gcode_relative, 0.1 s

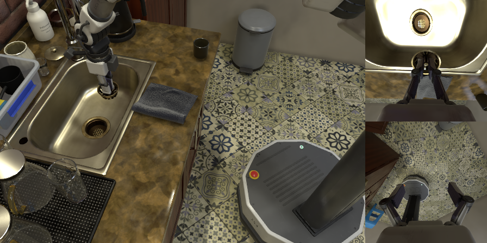R 679 -248 999, 0 0 -100, 0 -100 0, 96. L 459 656 868, 1 1 -100, 71 -71 0, 10. Camera -226 796 1569, 51 -31 -80, -51 -86 1

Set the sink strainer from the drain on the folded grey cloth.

T2 G91 G1 X-9.9 Y-21.6 Z-0.6 A0.0 B-0.1 C-0.3 S0.0
